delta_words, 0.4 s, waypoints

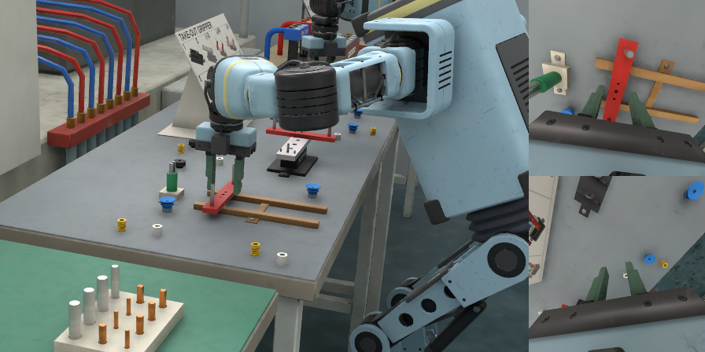R 177 446 2094, 0 100 -1, 89 0 45, 31. L -48 540 1500, 0 100 0, 96 0 -28, 44. Base. Camera 581, 2 32 95, 100 -6 0

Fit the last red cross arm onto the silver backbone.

R right 0 tipaway 0 L down 13 tipaway 0 close 28 B499500500
